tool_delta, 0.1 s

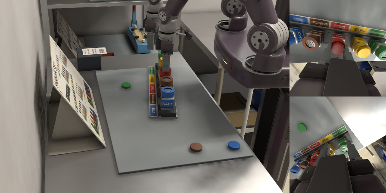R 53 642 1565, -1 100 -1, 33 1 94, 56. L 105 669 1396, 1 100 -1, 3 1 100, 40. Base. Camera 796, 1 51 86, 100 -2 0

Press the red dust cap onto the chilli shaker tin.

R500500500 L500500500500500500516 B500500500
